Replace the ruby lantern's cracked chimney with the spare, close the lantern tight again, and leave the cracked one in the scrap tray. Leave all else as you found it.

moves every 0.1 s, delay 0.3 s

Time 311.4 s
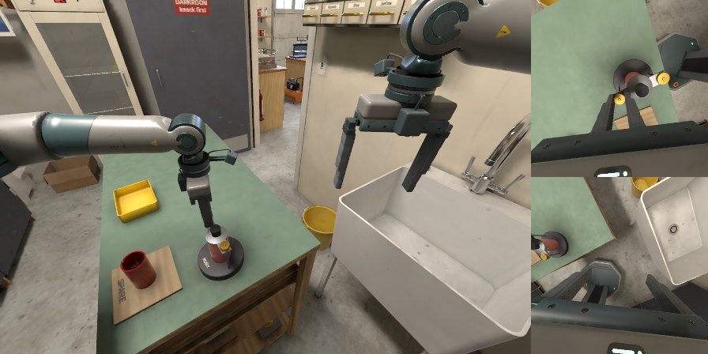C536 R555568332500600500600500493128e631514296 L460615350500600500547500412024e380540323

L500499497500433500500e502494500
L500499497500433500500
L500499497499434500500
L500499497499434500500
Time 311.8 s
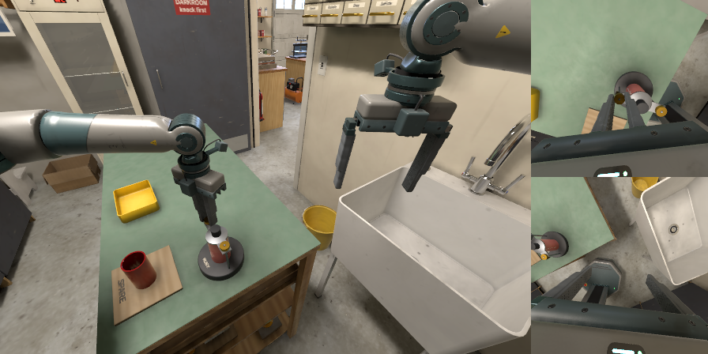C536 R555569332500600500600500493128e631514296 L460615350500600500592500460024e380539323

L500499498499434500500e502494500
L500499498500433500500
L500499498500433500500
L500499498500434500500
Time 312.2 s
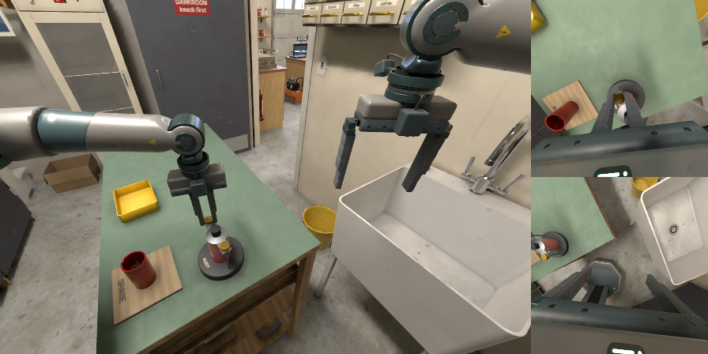C536 R555568332500600500600500493128e631514296 L460615350500600500593500536024e380537322

L500499498500438500500e503495501
L500499498500456500500
L500499498500476500500
hold
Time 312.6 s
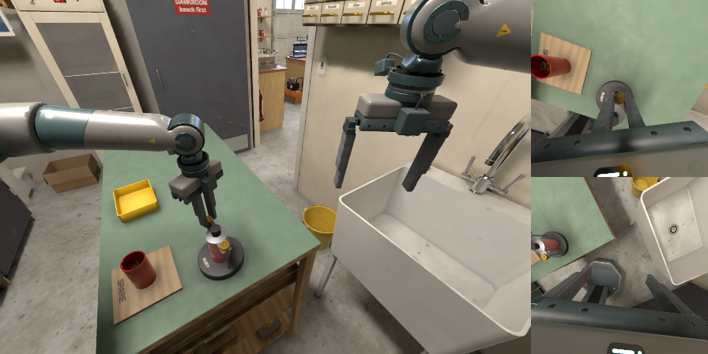C536 R555568332500600500600500493128e631514296 L460615350500600500541499591024e380535322

hold
hold
hold
L500499498500522500510
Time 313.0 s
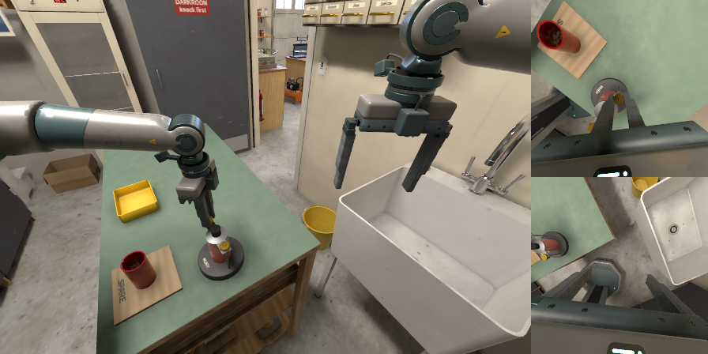C536 R555569332500600500600500493128e631514296 L460615350500600501512499599024e380534322

L500499498500544500507e500504501
L500499499500561500500
L500499499500565500500
L500499499500566500500
L500499499500566500500e500508502
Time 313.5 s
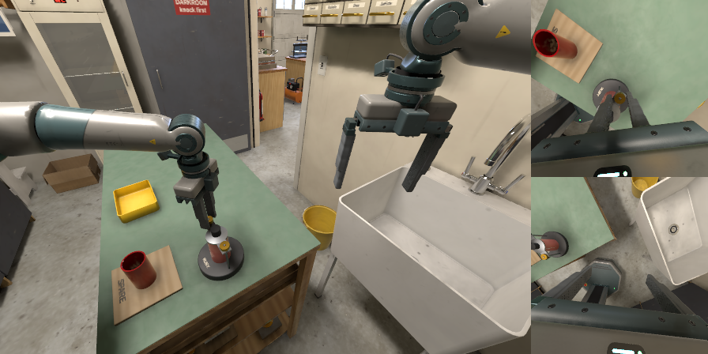C536 R555568332500600500600500493128e631514296 L460615350500600500532499595031e380534322

L499499499500567500500
L500499499500567500500e501505502
L500500499500567500500
L500499499500566500500
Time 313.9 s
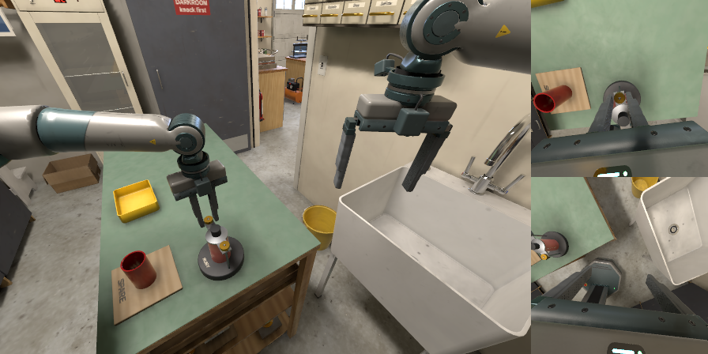C536 R555568332500600500600500493128e631514296 L460615350500600500593500537031e380537322

L500499499500566500500e499505501
L500499499500566499500
L500500499500567500500
L500499499500567500500e501506502
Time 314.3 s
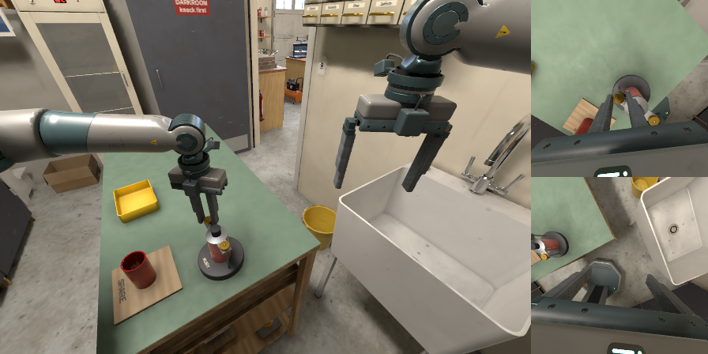C536 R555568332500600500600500493128e631514296 L460615350500600499595500470031e380539323

L500499499500567500500
L500499499500566500500
L500499499500566500500e502505502
L500499499500566500500
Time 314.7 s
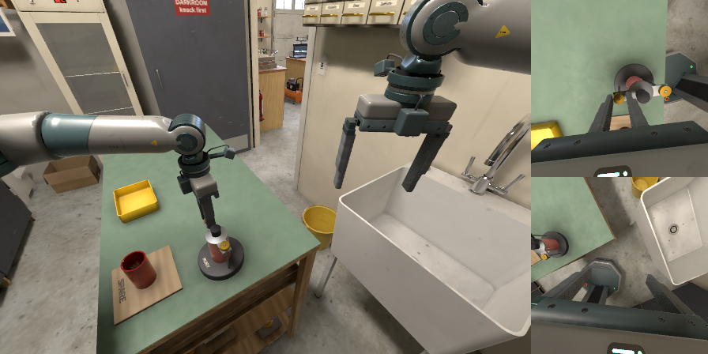C536 R555568332500600500600500493128e631514296 L460615350500600500538500407031e380541323

L500499499500567500500
L500499499500567500500e500505501
L499500499500567500500
L500499499500566500500
